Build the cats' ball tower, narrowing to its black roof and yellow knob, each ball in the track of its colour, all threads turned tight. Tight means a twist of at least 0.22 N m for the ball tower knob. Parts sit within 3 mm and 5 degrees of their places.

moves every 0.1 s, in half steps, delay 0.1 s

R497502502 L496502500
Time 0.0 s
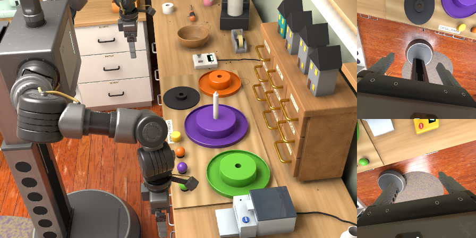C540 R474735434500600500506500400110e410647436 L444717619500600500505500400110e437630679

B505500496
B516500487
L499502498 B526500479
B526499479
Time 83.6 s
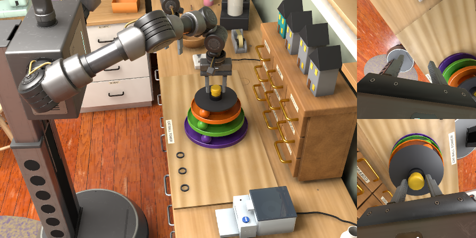C540 R520742579500600500402500482048e468654539 L480738647500600500576500435064e449646697

R495504496500372500500
R495502496500380500482
R494500497500422500500
R494500497500466500500
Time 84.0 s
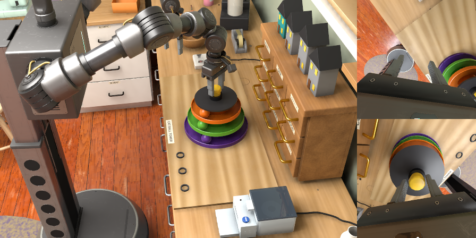C540 R520742579500600500448500415047e466650540 L480738647500600500576500435064e449646697

hold
hold
hold
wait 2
R494502497500548500500
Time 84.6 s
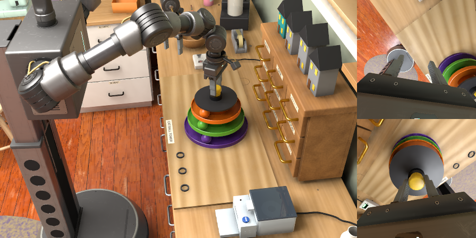C540 R520742579500600500455500411038e466650540 L480738647500600500576500435064e449646697

R494502497500594500500
R494502497500620500500
R491504496500622500500
R491504496500626500500
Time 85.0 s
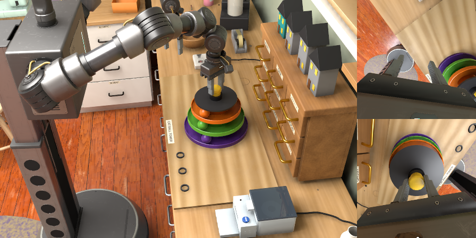C540 R520742579500600499412500453038e468654539 L480738647500600500576500435064e449646697

R491504496500624500500
R491504496500624500500
R491504496500624500500e504536519
R491504496500624500500e500524516
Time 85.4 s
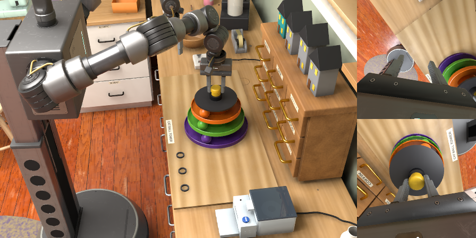C540 R520742579499600499406500535038e470660539 L480738647500600500576500435064e449646697

R490504494500622500500e499518519
R490504494500622500500e500520521
R491504496500622500500e499518522
R491504496499622498500e499518522
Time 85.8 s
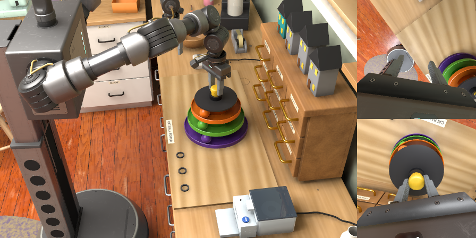C540 R520742579499600500464500593038e470660538 L480738647500600500576500435064e449646697

R489504497497622499500e498522524
R489504497498622501500e498520524
R488504495498622501500e498518524
R488504495498624501500e499520526
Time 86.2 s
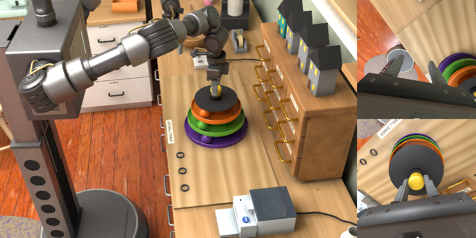C540 R520742579500600501546500589038e470660537 L480738647500600500576500435064e449646697

R489504497498618501500e497520527
R491506496498592501500e496520525
R491508496499562503500e496520525
R489510497499546503500
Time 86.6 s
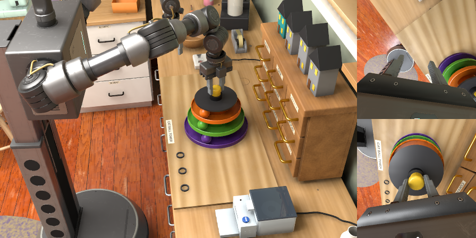C540 R520742579500600500593500538038e470659538 L480738647500600500576500435064e449646697

R489512497499540503500
R489512497499540503500
R489512497501540502500e501522525
R489512497501542502500e500522521
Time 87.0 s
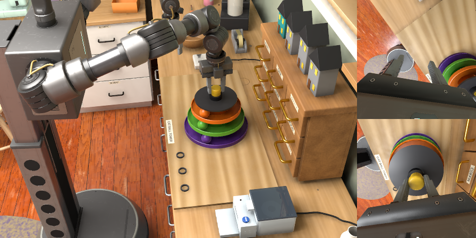C540 R520742579500600500599500510038e470660538 L480738647500600500576500435064e449646697

R489512497501538502500e500520523
R491512496499526503500e498522524
hold
hold
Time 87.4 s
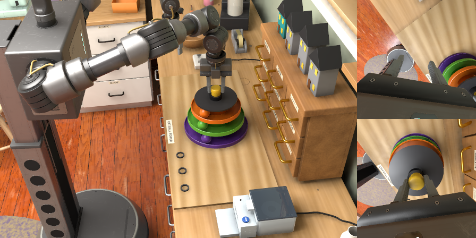C540 R520742579500600500599500490038e470660538 L480738647500600500576500435064e449646697

hold
R491510496499504503524
R491506496
hold
R491502496500502500500
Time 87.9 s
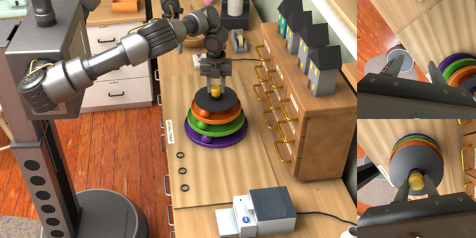C540 R520742579500600500599500489048e470660538 L480738647500600500576500435064e449646697

R489492493
R487480489500500500540
R481466479501500502540e493482500
R472458463501500502534e495466475
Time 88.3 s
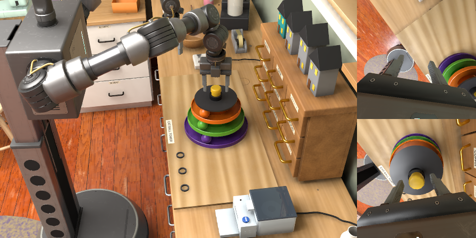C540 R519739579500600500599500489083e469656536 L480738647500600500576500435064e449646697

R458460439500500500500e499460434
R442466416e498456404
R428480396e493462384
R420488387e489472377
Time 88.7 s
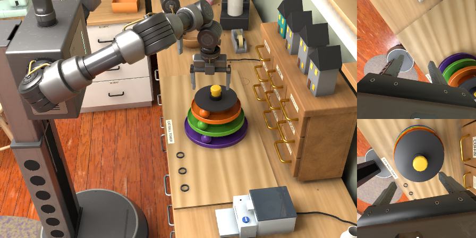C540 R511731566501600500599499489110e467645515 L480738647500600500576500435064e449646697

R419494385
R421492388
R427494399
R438496418
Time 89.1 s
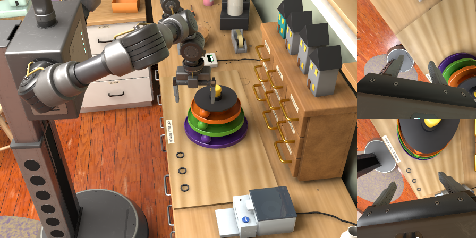C540 R496729544501600501599499489110e462641489 L480738647500600500576500435064e449646697

R456498440
R473498465
R487500485
hold
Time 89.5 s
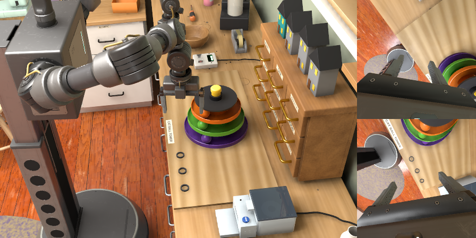C540 R489728534500600501599500489110e458641480 L480738647500600500576500435064e449646697

hold
hold
hold
hold
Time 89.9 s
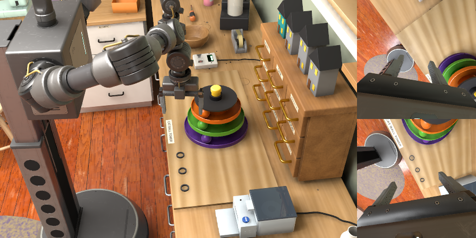C540 R489728534500600500599500489110e458641480 L480738647500600500576500435064e449646697

hold
R494502501
hold
hold
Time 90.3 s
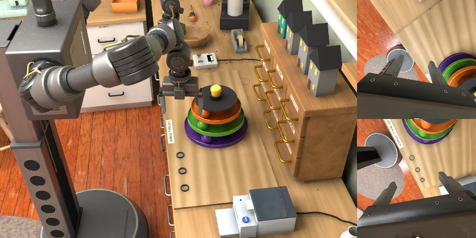C540 R489728534500600500599500489110e458641480 L480738647500600500576500435064e449646697

hold
hold
hold
hold
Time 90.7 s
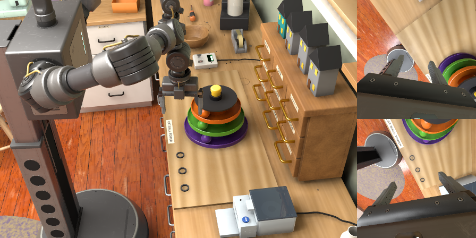C540 R489728534500600500599500489110e458641480 L480738647500600500576500435064e449646697

hold
hold
hold
hold
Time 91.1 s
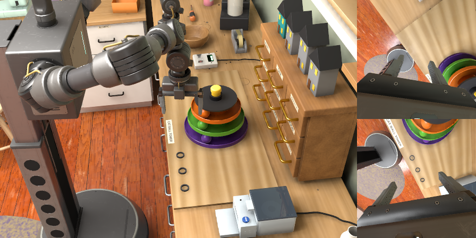C540 R489728534500600500599500489110e458641480 L480738647500600500576500435064e449646697

done
